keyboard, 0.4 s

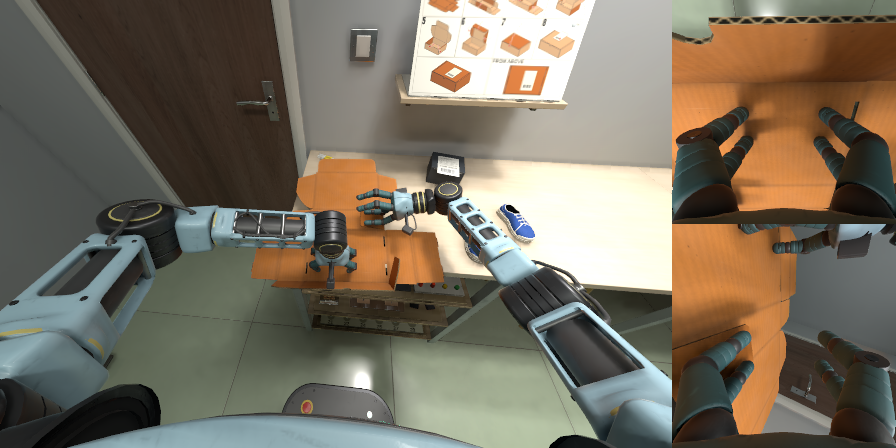R 85 476 456, -94 32 11, -33 -92 -21, 69, tips 19 -42 131, 19 43 131, -19 43 131, -19 -43 131. L -7 560 328, 2 97 25, -100 1 5, 72, tips 19 44 131, 19 -44 131, -19 -44 131, -19 43 131. Base. Camera 575, 0 76 65, 100 0 0

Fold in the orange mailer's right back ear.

R> d27 r31 s7 k1 thumb -1 -1 0 L> r1 k1 x15
